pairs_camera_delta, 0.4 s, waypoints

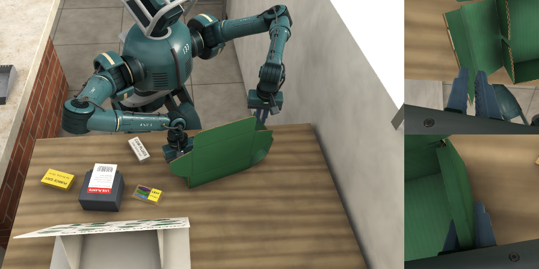R -66 134 1234, 11 84 54, -93 28 -24, 9. L 206 -54 1214, -2 63 77, -100 -7 3, 10. Base. Camera 1061, 2 -63 -77

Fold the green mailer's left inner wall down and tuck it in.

R: position x=+0 y=+4 z=+5 rotation rx=+0.2 ry=-0.1 rz=-0.1 grip=-2 | L: position x=+59 y=+13 z=+43 rotation rx=-1.8 ry=-23.9 rz=-5.5 | base forward=-1 left=+0 turn_left=+0.0
